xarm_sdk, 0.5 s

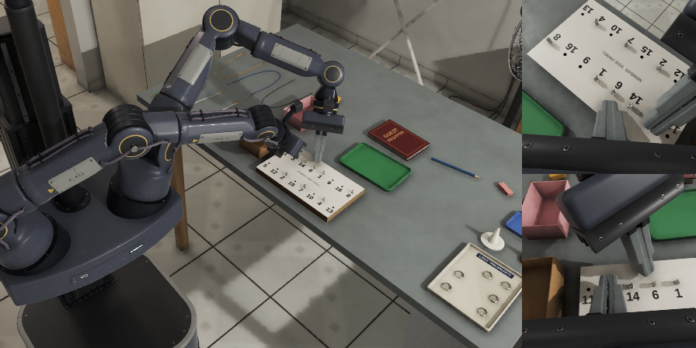R 236 538 823, -5 67 -74, 100 8 0, 1. L 285 569 813, 35 -42 -84, -77 -63 0, 0. Camera 989 -282 1744, -54 50 -68, 65 76 4
right.set_servo_cartesian([235.5, 538.3, 823.0, 179.8, -41.9, 94.9])
right.set_gripper_position(6)
left.set_servo_cartesian([284.7, 569.1, 813.4, -180.0, -33.3, -50.7])
left.set_gripper_position(0)

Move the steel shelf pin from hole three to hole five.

right.set_servo_cartesian([224.7, 506.9, 841.4, 179.8, -42.1, 94.9])
right.set_gripper_position(0)
left.set_servo_cartesian([284.4, 569.0, 807.7, -180.0, -32.9, -50.6])
